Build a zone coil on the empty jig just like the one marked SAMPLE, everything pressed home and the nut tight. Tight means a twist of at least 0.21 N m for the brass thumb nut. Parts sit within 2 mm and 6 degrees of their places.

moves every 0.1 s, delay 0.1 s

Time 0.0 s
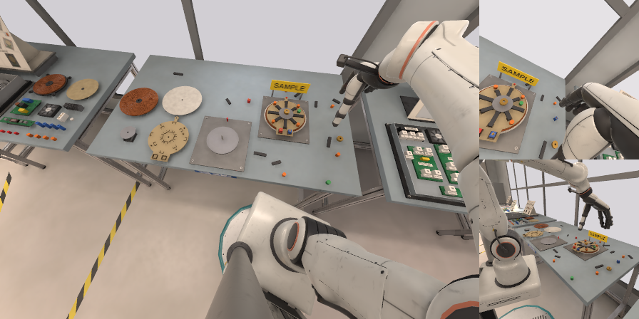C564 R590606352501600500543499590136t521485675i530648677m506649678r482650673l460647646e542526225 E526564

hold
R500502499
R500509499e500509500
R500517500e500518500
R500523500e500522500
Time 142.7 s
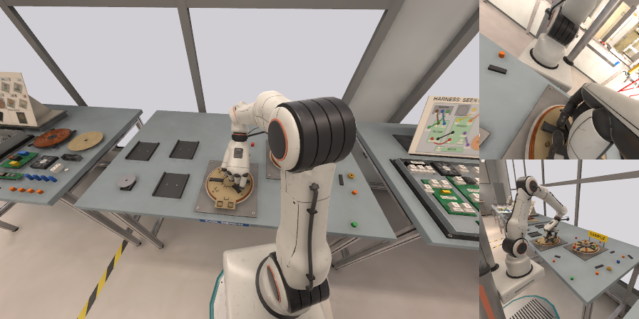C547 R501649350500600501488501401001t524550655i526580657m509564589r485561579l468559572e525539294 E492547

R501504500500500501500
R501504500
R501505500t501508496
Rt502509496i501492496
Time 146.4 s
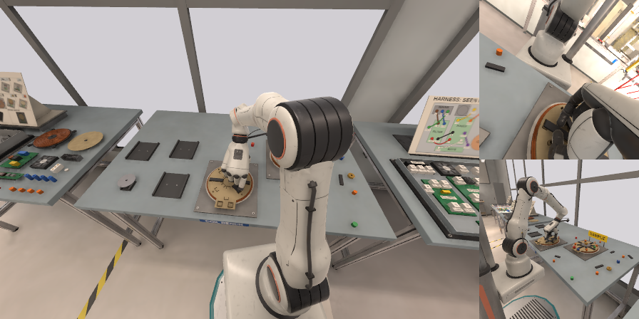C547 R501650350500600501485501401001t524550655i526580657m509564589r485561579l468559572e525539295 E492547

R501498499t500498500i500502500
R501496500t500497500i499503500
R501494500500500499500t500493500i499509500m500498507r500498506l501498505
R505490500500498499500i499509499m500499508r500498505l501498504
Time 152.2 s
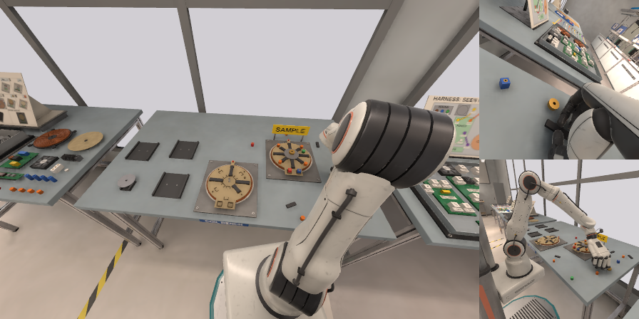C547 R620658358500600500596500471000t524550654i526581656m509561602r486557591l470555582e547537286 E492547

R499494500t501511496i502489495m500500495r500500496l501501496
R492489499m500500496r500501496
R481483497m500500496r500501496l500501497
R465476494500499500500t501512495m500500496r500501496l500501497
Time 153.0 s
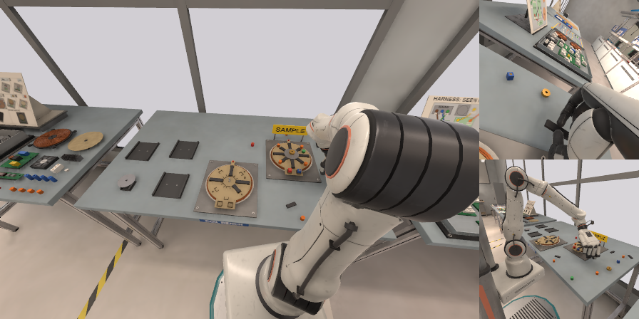C547 R597643355501600501596500474000t524550654i526580657m510562590r486558581l469558573e536532268 E492547

R440482490499498502500
R439488490499498502500
R439493490499497502500r500502499
R438498490
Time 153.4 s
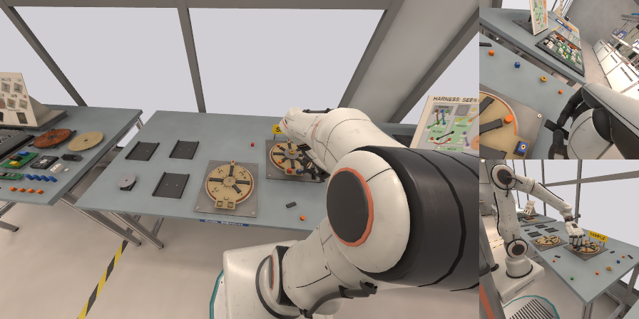C547 R571636350502600502597499476001t524550654i526580657m509564589r486560580l469559572e534532257 E492547

R438501490499498503500
R437503490499497503500
R439504490
R438505491499498502500
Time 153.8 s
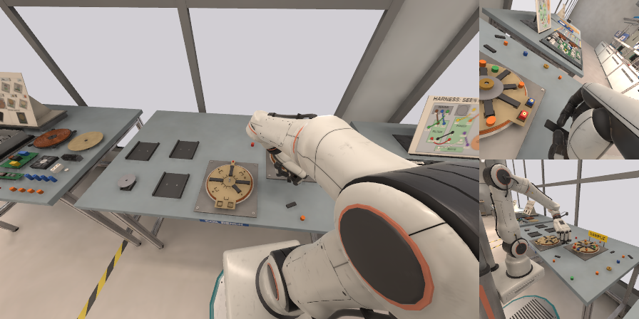C547 R544637346501600502598499480001t524550654i526580657m509564589r486561579l469559572e535532256 E492547

R438506491499497502500
R438508490499497503500
R439509490499498503500
R438510490499498503500
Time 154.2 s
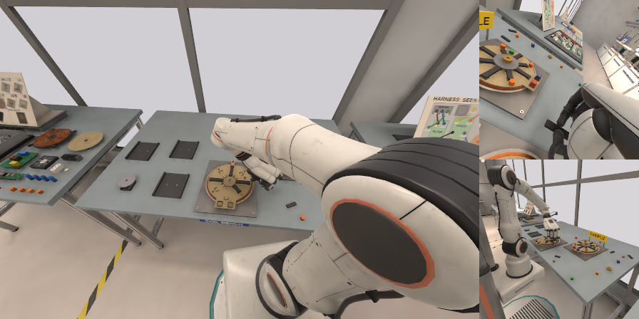C547 R517639341502600502599499483001t524550654i526580657m509564589r486561579l469559572e532532264 E492547

R440511490499497503500
R445512491
R453513492499498503500
R467513495
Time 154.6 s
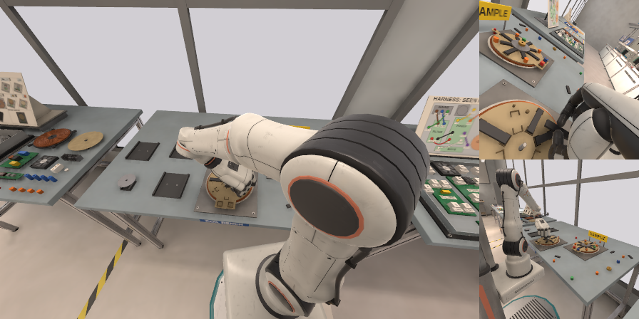C547 R493644337501600501599499486001t524550654i526580657m509564589r486561579l469559572e522533272 E492547

R483510497
R493505499
hold
hold
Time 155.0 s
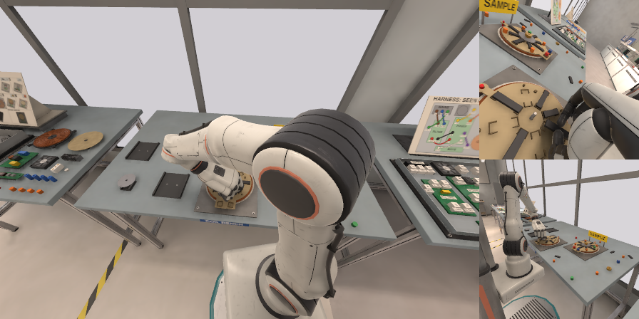C547 R485648336500600500599500487001t524550654i526580657m509564589r486561579l469559572e519534274 E492547

hold
hold
hold
R502499501
R503499501
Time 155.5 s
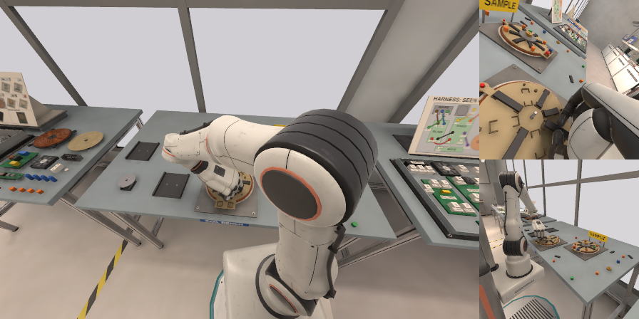C547 R485648336499600500599501487001t524550654i526580657m509564589r486561579l469559572e519534274 E492547

hold
hold
hold
R501501499500500499500
R501503498
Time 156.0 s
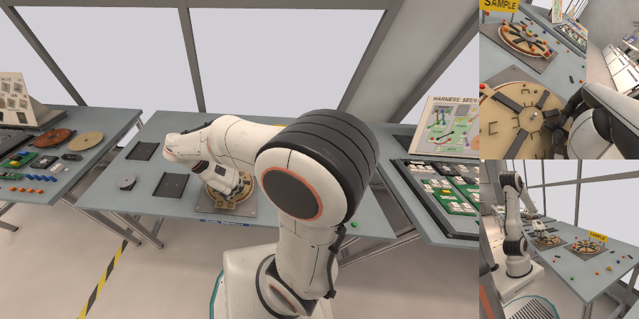C547 R486648336499600500599501487001t524550654i526580657m509564589r486561579l469559572e519534274 E492547

R501504499
R501504499500499500500
R501504500
R501504500
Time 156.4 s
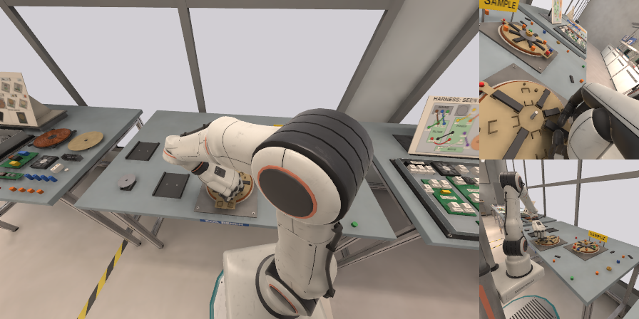C547 R486650335500600500599500488001t524550654i526580657m509564589r486561579l469559572e518534275 E492547

R501504500
R501503499
hold
hold
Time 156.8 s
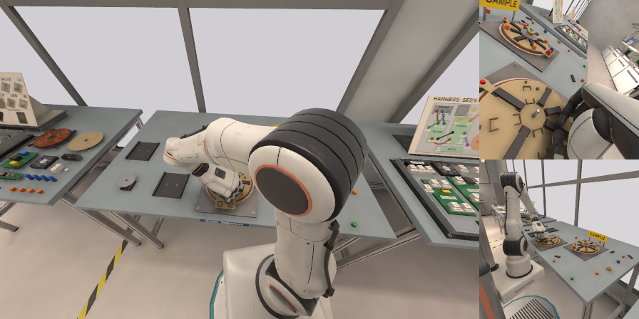C547 R486651336500600500599500488001t524550654i526580657m509564589r486561579l469559572e518534275 E492547

Rt501509496i501491496
Rt500503499i500497499
Rt500499500i500501500
R501499500t500498500
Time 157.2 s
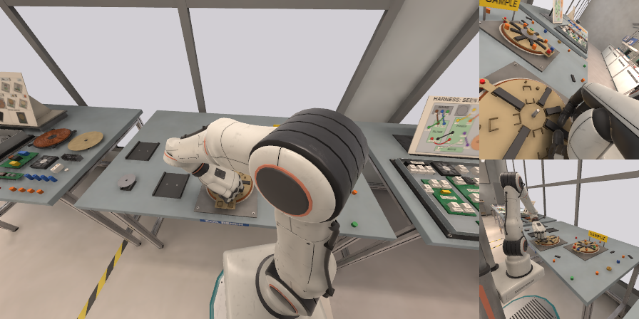C547 R486651335500600500599500488001t524550655i526580657m509564589r486561579l469559572e518534275 E492547

R500496500t500498500i500502500
R501493500t500498500i500502500
R506487503500498499500i499503500m500499502r500499502l500499502
R514483509500495499500t500501500m500499508
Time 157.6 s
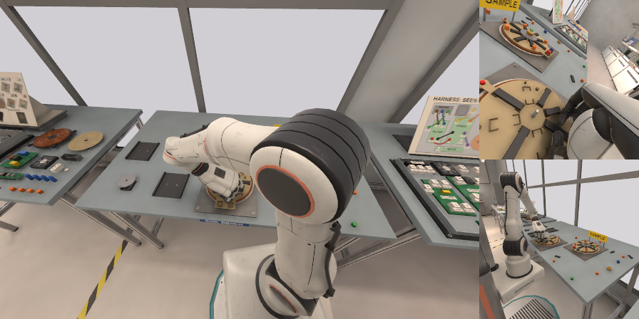C547 R486649336500600500599500488005t524547654i526583657m509564589r486561579l469559572e519534274 E492547

R528479519500491500500t500501500m500497510r500497508l500499506
R541478528500486500500i500501500m499499510r500498505l502496506
R549479533501483500500m499500503r500496506l501498507
R551481534501483500500m500500503r500497505l501499506
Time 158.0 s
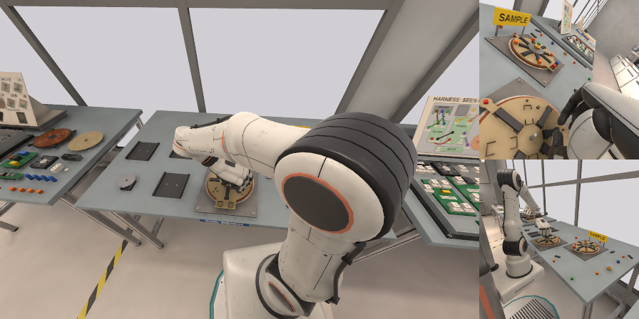C547 R499641345500600500600500505004t524548654i525586657m509561601r486558587l470555579e529532267 E492547

R552483535501483499500m500500503l500501504
R552484536501482498500r500500503l501500503
R552486535502482498500m500501503r500501502
R552487535502482499500
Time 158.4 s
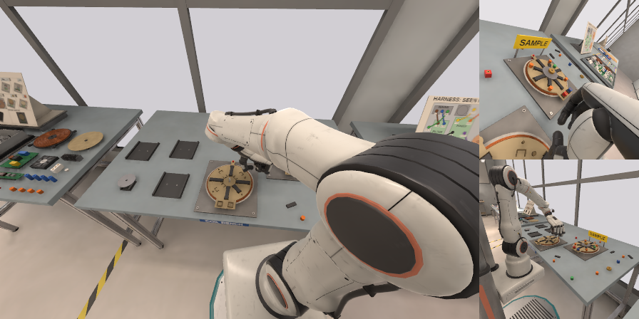C547 R521634361499600499595501531004t524548654i525586657m509561603r486555592l470555584e534532259 E492547

R553487535502482499500r500501502
R553488536502482499500
R553489536503482499500
R553490536503482498500
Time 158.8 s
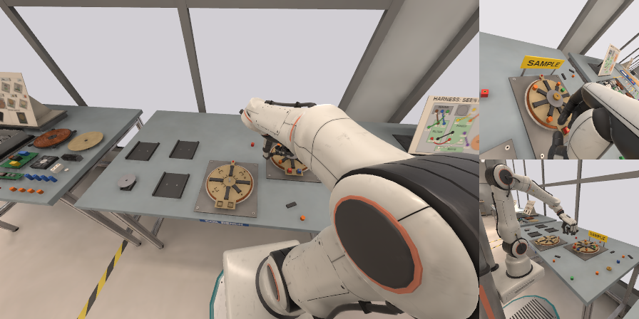C547 R544629376499600499583502556004t524548654i525586657m509562605r486556594l470555585e534532258 E492547

R552491536503482498500
R553492536502482499500
R552493535502483499500
R552494535503483499500
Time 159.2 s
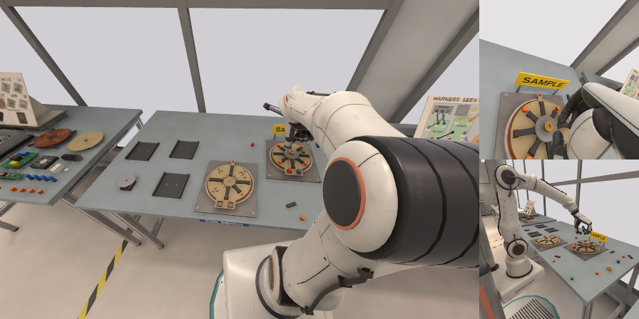C547 R566625392499600498564502577004t524548654i525586657m509562605r486557594l470555585e535532268 E492547

R550495534503484499500
R548496533503485499500
R548501533503484499500
R548508532502484500500
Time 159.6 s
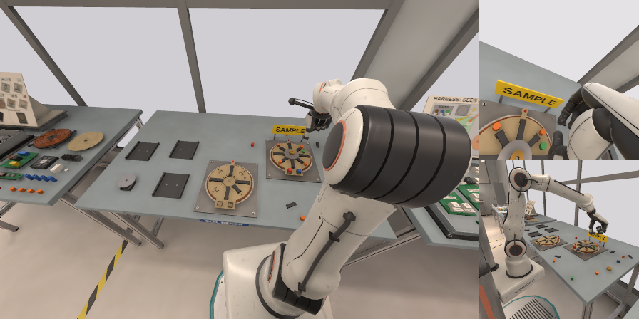C547 R587623407500600499542501591004t524548654i525586657m509562605r486557594l470555585e543535284 E492547

R542522528502486500500
R533539523502489500500
R524547517502492500500
R520546513503494500500
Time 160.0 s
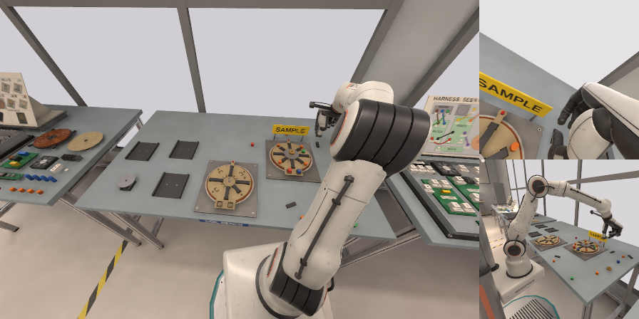C547 R603635418500600498523502597004t524548654i525586657m509562605r486557594l470555585e555544300 E492547

R514537509503496499500
R509525506502497499500
R504513504
R501506501
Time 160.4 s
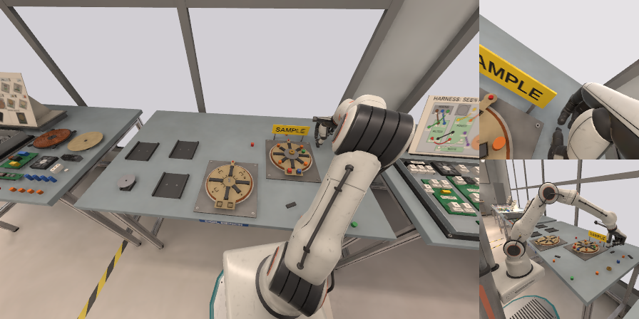C547 R609649422501600500517500599004t524548654i525586657m509562605r486557594l470555585e560549306 E492547

hold
hold
hold
hold
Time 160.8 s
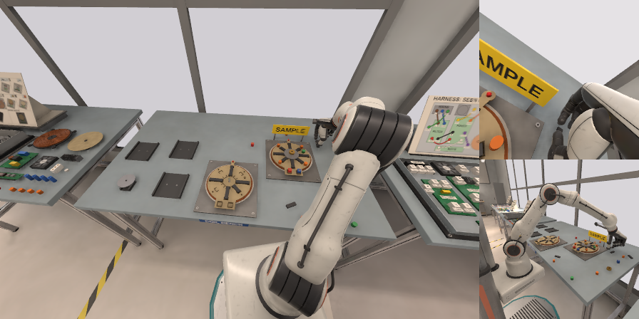C547 R609650423501600501517499599004t524548654i525586657m509562605r486557594l470555585e560549306 E492547

hold
R498498499
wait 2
R499499498
hold
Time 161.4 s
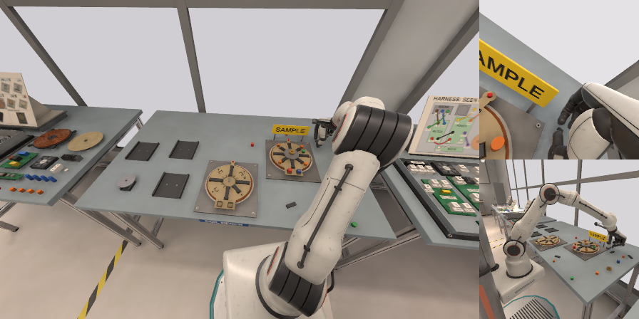C547 R609650423501600501517499599004t524548654i525586657m509562605r486557594l470555585e560549305 E492547

R499499499
R500504499
R500509499
R499511499
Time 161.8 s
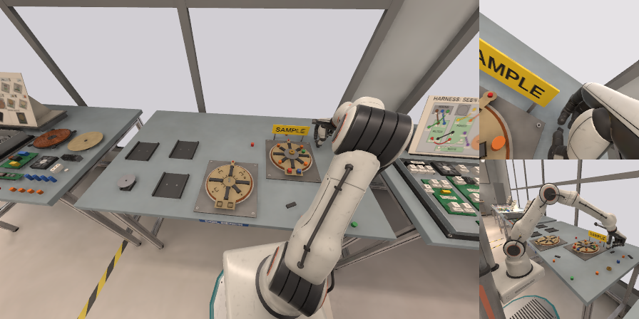C547 R609652423501600501517499599004t524548654i525586657m509562605r486557594l470555585e560549306 E492547

R499510499500501500500
R499508499
R500507499
R502503499500503500500
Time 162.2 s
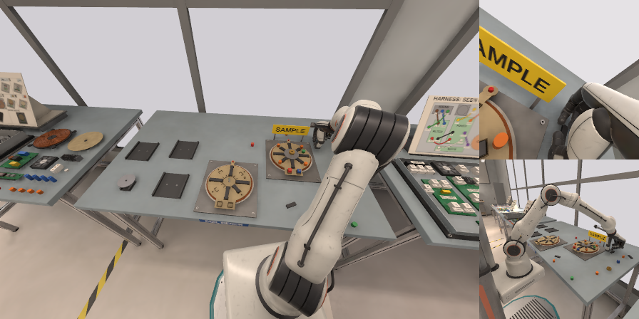C547 R608656423500600500518500598004t524548654i525586657m509562605r486557594l470555585e561550307 E492547

R504501498500507500500
R506499498501512500500
R508498498501515500500
R508496498500513499500
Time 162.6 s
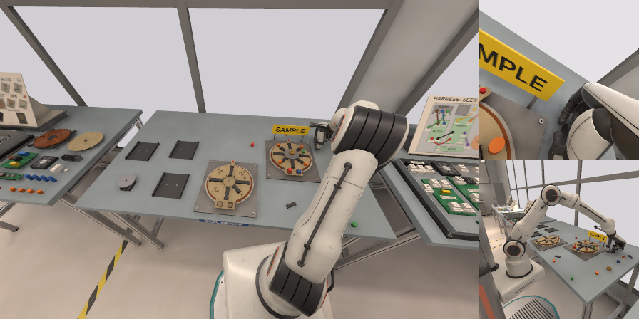C547 R611657422500600501531499595004t524548654i525586657m509562605r486557594l470555585e560550307 E492547

R506492499500510499500
R502488499500506499500
R499485499
R498485499
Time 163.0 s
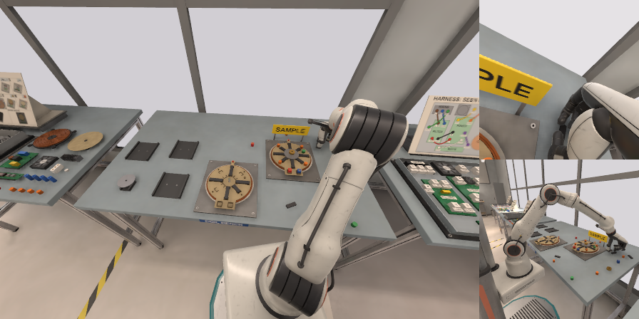C547 R613654422500600501543499590004t524548654i525586657m509562605r486557594l470555585e558549306 E492547

R498488499
R499493499
hold
hold
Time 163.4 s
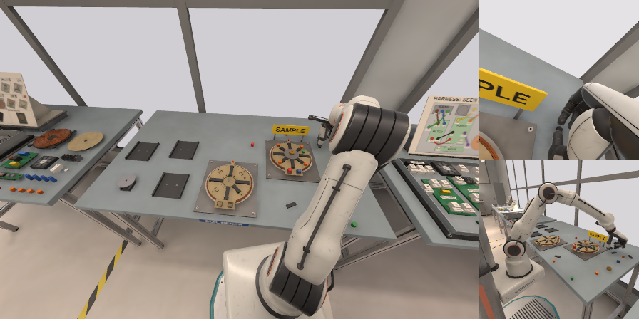C547 R612650422501600501543499590004t524548654i525586657m509562605r486557594l470555585e558548305 E492547

R500495499500507500500t500497500i499502499
R500491498500515500500t500494500i499505499
R500489498500519500500t500495500
R501489498499521500500
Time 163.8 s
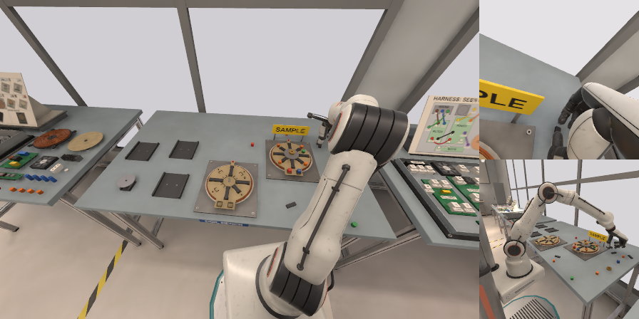C547 R612648422500600501555499584010t524544655i525589656m509562605r486557594l470555585e555547305 E492547

R501489498499523499500
R501488498499528499500
R502487497499534499500
R503486498499537499500
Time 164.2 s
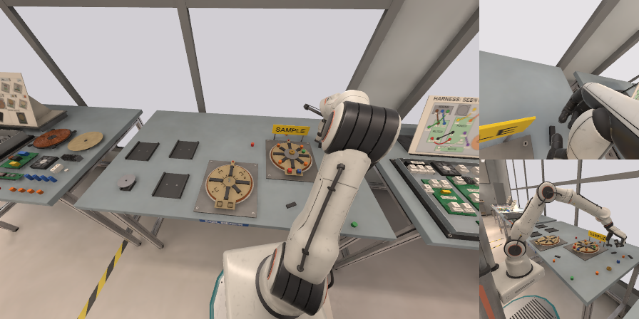C547 R613643421499600501583500556012t524543654i525591656m509562605r486557594l470555585e552548308 E492547

R502487498499537499500
R502489497499537499500
R502492497498536499500
R501498498498532500500
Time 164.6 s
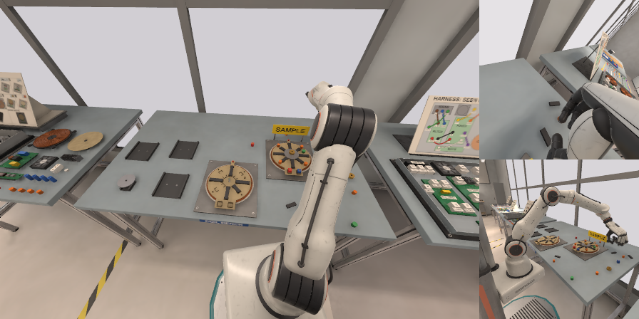C547 R615638420500600502600500503012t524543654i525591656m509562605r486557594l470555585e552555318 E492547

R501505498498526500500
R501517498498519500500
R500528498499512500500
R500530498499508500500
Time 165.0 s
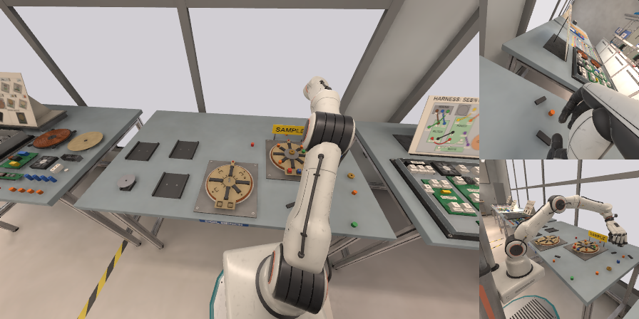C547 R615643420500600501595500468012t524543654i525591656m509562605r486557594l470555585e553566327 E492547

R499522498499505500500
R499511499
hold
hold
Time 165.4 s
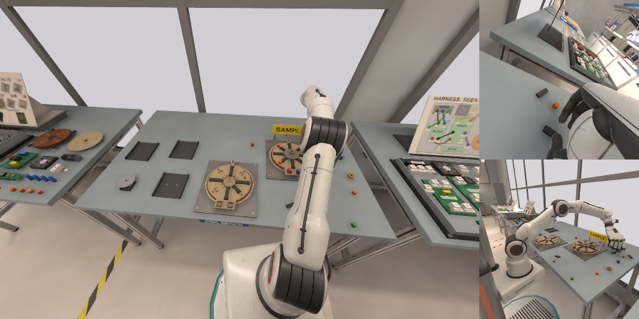C547 R615651420500600500593500463012t524543654i525591656m509562605r486557594l470555585e554569330 E492547

hold
R500505498501501500500
R500511498
R500514498
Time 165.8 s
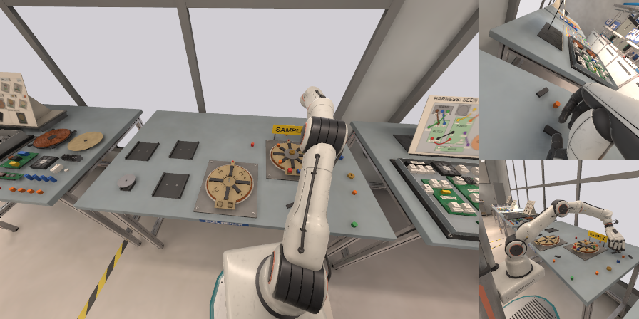C547 R615654419500600501592500462012t524543654i525591656m509562605r486557594l470555585e554569330 E492547

R500511499500500500500
R500507499
R500504499
hold
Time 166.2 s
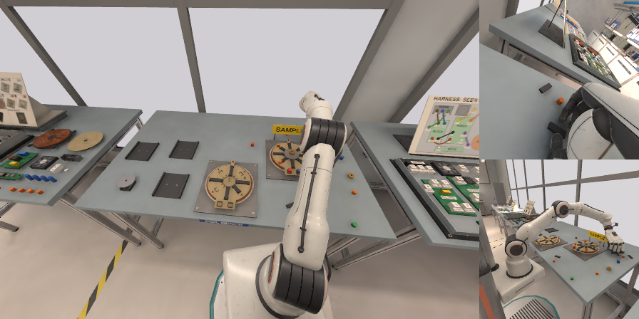C547 R616657419500600501592500462012t524543654i525591656m509562605r486557594l470555585e554570330 E492547

R499500499i500500501
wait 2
Rt500504500i500498500
R499499499t500505500i500495500
hold
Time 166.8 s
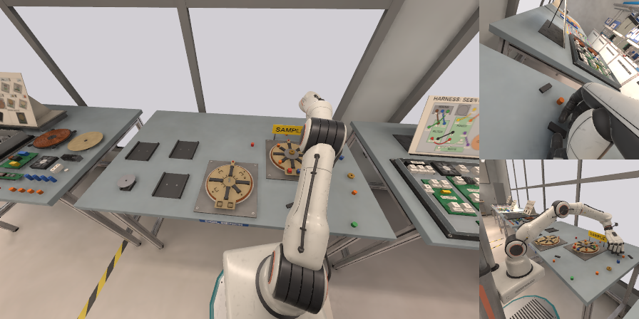C547 R616657419500600501592500462008t524546654i525589656m509562605r486557594l470555585e554570330 E492547

Rt500503500i500496500
R500499499i500495500
Rt500502500
Rt500503500i500495500
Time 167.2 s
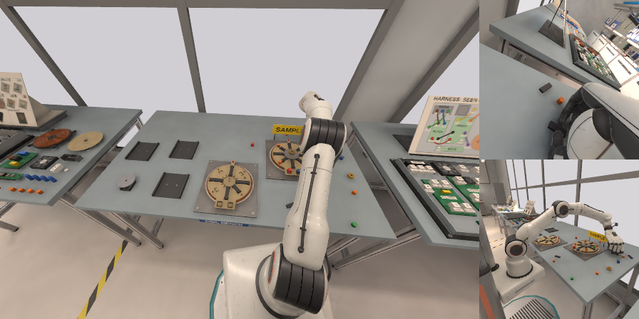C547 R616657419500600501592500462002t524549655i525583656m509562605r486557594l470555585e554570330 E492547

Rt500503500i500495500
Rt500501499i500499499
Rt501505497i501495497m500500497r499501497l500501497
Rt502509495i502491495m500499495r500500496l501500496
R500497499t502510495i502490495m500500495r500500496l501500496
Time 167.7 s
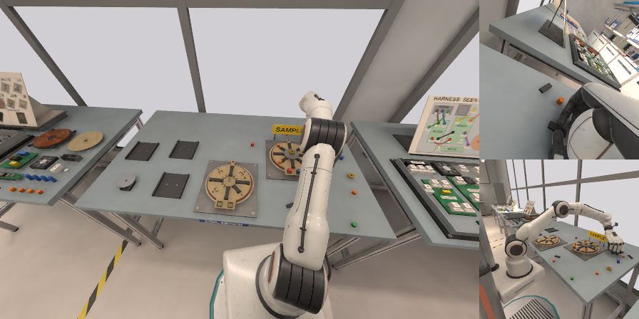C547 R616657419500600501592500462000t524550654i526581656m509562603r486557592l470556583e554570330 E492547

R500493499t501511495i502489495m500500495r500500496l501501496
R499482498500501500500m500500496r500500496l501501496
R497469497m500500496r500501496l500501497
R494453496501501500500t501512495m500500496r500501496l500500497
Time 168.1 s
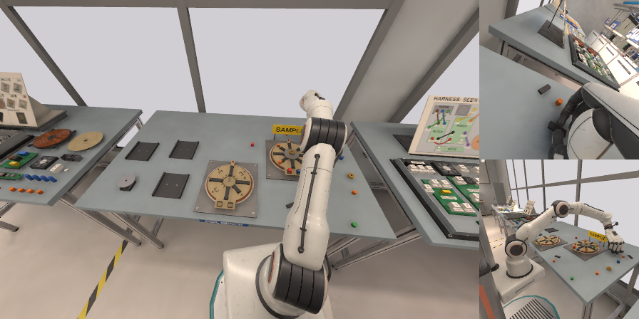C547 R615653419500600501592500461000t524550654i526581656m509561597r486557587l470557578e554568329 E492547

R490442494m500500496r499501496l500501497
R482442490500502500500m500500496r499501496l500501497
R472453486499504501500
R459471479499505501500i502489494m500501497r500502498l500501498
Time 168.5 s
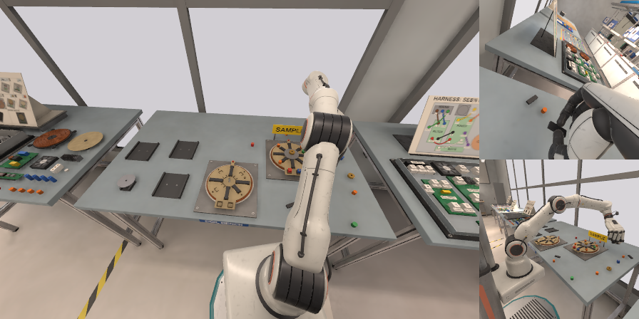C547 R610630416500600502591501459000t524550654i526581657m509562592r486558582l469558574e550560323 E492547

R448488474499506500500
R442498471499507500500m500502498r500502499
R441502470498507500500
R441504469498507501500m500501500r499502499
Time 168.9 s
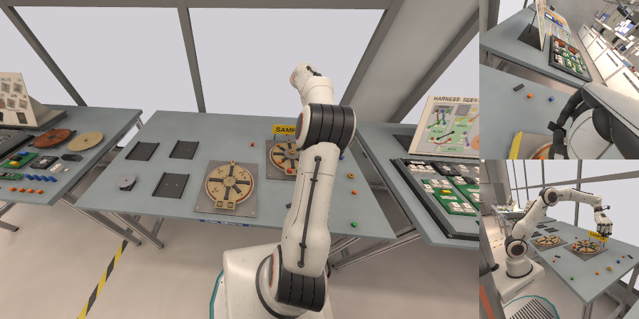C547 R588625405500600503587501451000t524550654i526581657m509563589r486560580l469559573e540549313 E492547

R442505470498507501500
R442507470498508501500
R441509470498508501500
R442510470499507501500
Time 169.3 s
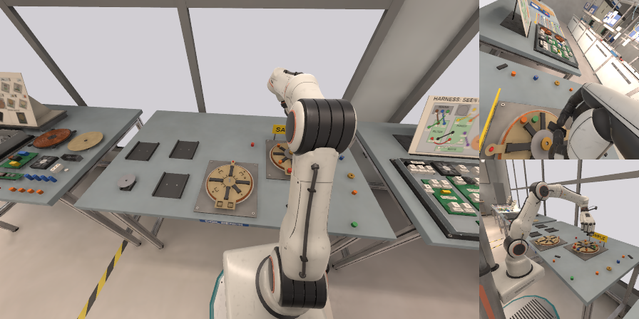C547 R563627393501600502581501441001t524550654i526581657m509564589r485561580l469559573e532543304 E492547

R443510469499507502500
R442512469499508502500
R443513471498507501500
R442515470498507501500
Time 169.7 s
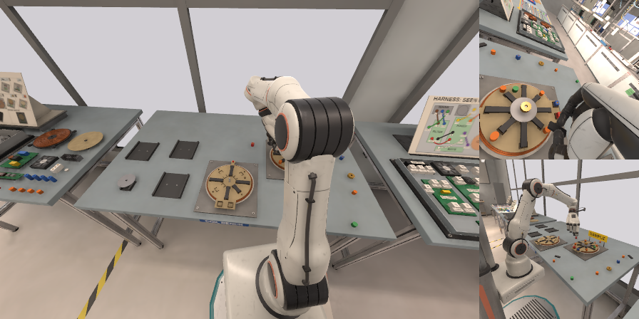C547 R538632380501600503574501433001t524550654i526581657m509564589r485561580l469559573e526541299 E492547

R443515470499507502500
R444516470499507502500
R446517471499507502500
R450519474499506502500
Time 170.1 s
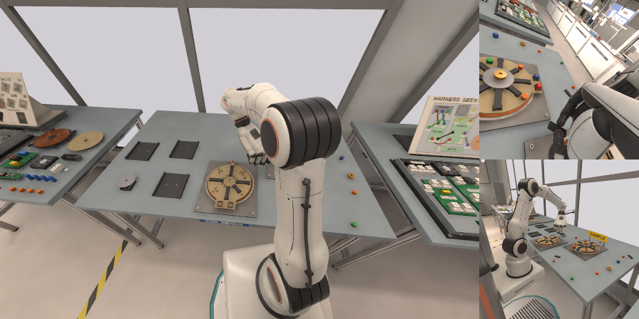C547 R517638369501600502568501427001t524550654i526581657m509564589r485561580l469559573e521540297 E492547

R456519477499505502500
R469516483499504502500
R483511490499503502500
R494506495
